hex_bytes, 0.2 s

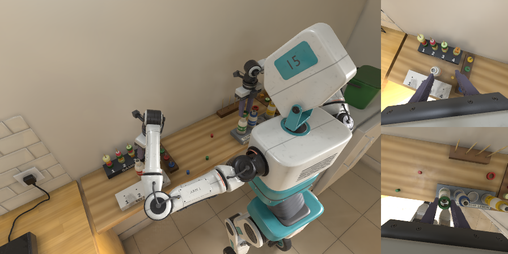R 249 774 860, 0 100 0, 85 0 53, 39. L -240 776 628, -31 93 18, 51 0 86, 69. Base. Camera 921, -3 71 70, 100 4 0

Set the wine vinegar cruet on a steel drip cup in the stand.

800800800800800800C628C367E8B48668196E1768800800800
